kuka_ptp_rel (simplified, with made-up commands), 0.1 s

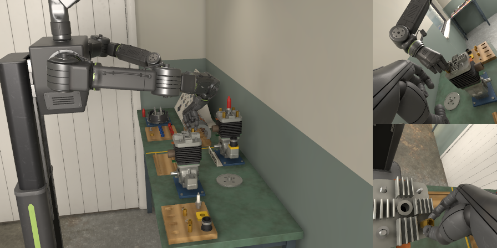R joints 84 6 -101 59 118 -75 -89, 513 37 236, 12 -13 -98, -71 68 -18, 2, tips 13 27 104, 14 48 105, 6 37 60, -8 34 54, -18 33 48. L joints 78 80 -92 114 129 -38 -61, 447 228 313, 12 -29 -95, -35 88 -31, 18, tips 14 -18 90, 14 -60 91, 5 -36 62, -8 -34 55, -18 -32 50. Torso joints 855. Base. Camera 230 -1392 776, 17 93 -34, 98 -18 -2

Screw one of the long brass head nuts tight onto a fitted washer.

R: PTP_REL {A1 1.47, A2 2.44, A3 -2.47, A4 5.05, A5 -1.83, A6 7.59, A7 13.52}
R: GRIP(0.0)
R: SET_middle({middle_x 0.0, middle_y 0.0, middle_z -1.3})
R: SET_little({little_x 0.9, little_y 0.1, little_z -1.4})
L: PTP_REL {A1 -0.13, A2 -0.05, A3 -0.07, A4 -0.04, A5 0.03, A6 0.14, A7 -0.17}
L: GRIP(18.3)
SET_torso({t1 1.2})
